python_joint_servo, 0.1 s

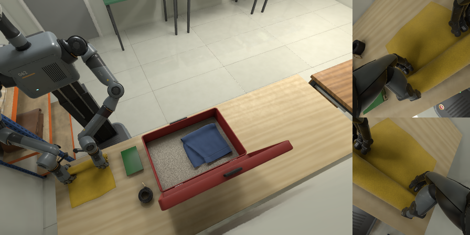R joints 4 41 -44 101 23 -69 55, 413 -217 39, -44 7 -90, 89 -14 -44, 62, tips 17 8 124, 27 86 125, 6 86 125, -16 86 121. L joints 40 21 -82 82 34 -65 70, 443 -26 38, -43 7 -90, -89 14 44, 61, tips 17 -8 124, 27 -85 125, 6 -86 125, -16 -86 121. Torso joints 849. Base. Camera 1069 229 1172, -46 26 -85, 54 84 -4
right.servo_j([0.072, 0.718, -0.774, 1.763, 0.407, -1.200, 0.952])
right.gripper.move(0.062)
right.move_thumb(0.017, 0.008, 0.124)
right.move_index(0.027, 0.086, 0.125)
right.move_middle(0.006, 0.086, 0.125)
right.move_ring(-0.016, 0.086, 0.121)
left.servo_j([0.706, 0.371, -1.427, 1.433, 0.592, -1.138, 1.227])
left.gripper.move(0.061)
left.move_thumb(0.017, -0.008, 0.124)
left.move_index(0.027, -0.085, 0.125)
left.move_middle(0.006, -0.086, 0.125)
left.move_ring(-0.016, -0.086, 0.121)
torso.move(0.849)
base.move(0.000, 0.000, 0.000)

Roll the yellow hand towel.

right.servo_j([0.065, 0.719, -0.774, 1.770, 0.400, -1.197, 0.956])
right.move_index(0.027, 0.085, 0.125)
left.servo_j([0.704, 0.374, -1.429, 1.439, 0.584, -1.140, 1.232])
left.gripper.move(0.062)
left.move_ring(-0.016, -0.087, 0.121)
